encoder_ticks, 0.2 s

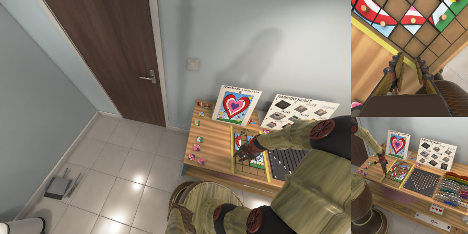R joints 17 4 43 111 -1 22 25, 418 -119 57, 0 -1 -100, -65 -76 1, 27. Torso joints 257. Base. Camera 43 216 905, 52 21 -83, 36 -93 0
2239,2090,2539,3308,2033,2299,2330,27,257,0,0,2048

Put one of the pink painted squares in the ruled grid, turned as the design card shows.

2159,2050,2553,3364,2044,2273,2219,27,257,0,0,2048
